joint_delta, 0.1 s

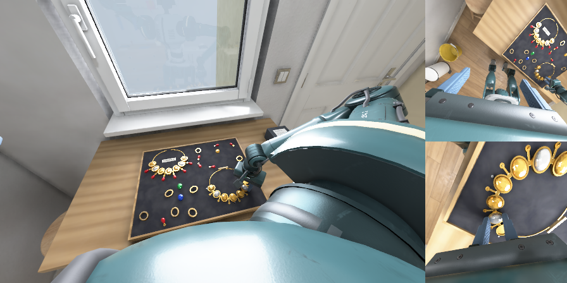R joints 70 87 -117 128 -126 55 -58, 241 -356 837, 1 0 -100, 93 36 1, 27. L joints 136 37 -104 100 -52 98 -119, 389 150 1276, 0 0 -100, 0 -100 0, 110. Torso joints 471. Base. Head -39 44. Camera 93 -52 1403, 56 -46 -69, -63 -77 0

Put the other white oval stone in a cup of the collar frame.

R500500500500500500500515 B500500500 E501500
